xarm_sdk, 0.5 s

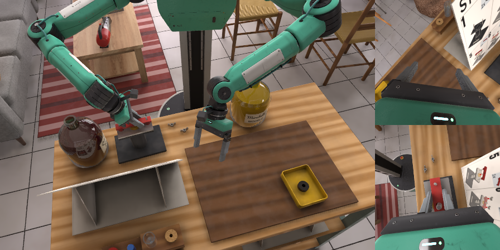R 556 -241 153, -12 46 -88, 97 26 0, 26. L 723 13 199, 51 -18 -84, -66 -71 -25, 100. Base. Camera 1185 -40 975, -59 -2 -81, 2 100 -4
right.set_servo_cartesian([556.3, -240.6, 153.3, 179.9, -28.2, 105.1])
right.set_gripper_position(197)
left.set_servo_cartesian([723.4, 12.9, 199.4, -163.4, -28.9, -50.9])
left.set_gripper_position(774)
base.move(0.0, 0.0, 0.0)

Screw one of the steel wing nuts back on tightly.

right.set_servo_cartesian([556.2, -240.6, 152.3, 179.9, -28.1, 105.0])
right.set_gripper_position(352)
left.set_servo_cartesian([723.1, 12.9, 199.5, -163.4, -28.9, -50.9])
